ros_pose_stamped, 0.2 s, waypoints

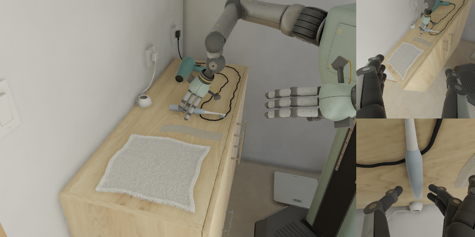R 428 -488 37, 32 -34 -88, 73 69 0, 56, tips 0 -38 145, 23 103 128, 0 36 146, -23 33 147. L 463 66 305, 16 -81 -56, -90 12 -43, 126, tips 0 76 145, 23 -74 147, 0 -74 147, -23 -74 147. Camera 980 452 655, -40 -75 -53, -88 48 0
right_pose: {position: {x: 0.4276, y: -0.4878, z: 0.0367}, orientation: {x: 0.385, y: 0.891, z: -0.095, w: 0.222}}
right_gripper: {position: 0.0561}
right_thumb: {thumb_x: 0.0000, thumb_y: -0.0378, thumb_z: 0.1449}
right_index: {index_x: 0.0230, index_y: 0.1031, index_z: 0.1280}
right_middle: {middle_x: 0.0000, middle_y: 0.0360, middle_z: 0.1464}
right_ring: {ring_x: -0.0230, ring_y: 0.0331, ring_z: 0.1466}
left_pose: {position: {x: 0.4631, y: 0.0656, z: 0.3053}, orientation: {x: 0.508, y: -0.723, z: 0.429, w: 0.187}}
left_gripper: {position: 0.1261}
left_thumb: {thumb_x: 0.0000, thumb_y: 0.0758, thumb_z: 0.1449}
left_index: {index_x: 0.0230, index_y: -0.0741, index_z: 0.1465}
left_middle: {middle_x: 0.0000, middle_y: -0.0741, middle_z: 0.1465}
left_ring: {ring_x: -0.0230, ring_y: -0.0741, ring_z: 0.1465}

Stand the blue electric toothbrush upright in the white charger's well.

right_pose: {position: {x: 0.4266, y: -0.4877, z: 0.0216}, orientation: {x: 0.384, y: 0.891, z: -0.094, w: 0.222}}
right_gripper: {position: 0.0576}
right_thumb: {thumb_x: 0.0000, thumb_y: -0.0387, thumb_z: 0.1454}
right_index: {index_x: 0.0230, index_y: 0.1029, index_z: 0.1282}
right_middle: {middle_x: 0.0000, middle_y: 0.0361, middle_z: 0.1464}
right_ring: {ring_x: -0.0230, ring_y: 0.0337, ring_z: 0.1470}
left_pose: {position: {x: 0.4633, y: 0.0660, z: 0.3054}, orientation: {x: 0.507, y: -0.723, z: 0.429, w: 0.187}}
